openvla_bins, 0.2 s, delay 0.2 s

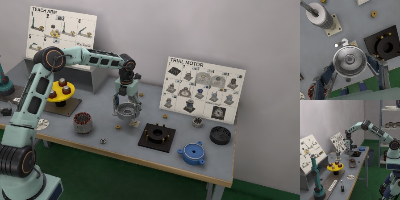R -115 51 1438, -3 77 63, 91 29 -31, 106. Base. Camera 1057, 3 -78 -63

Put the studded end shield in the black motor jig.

161 136 111 128 122 122 179 128 128 128
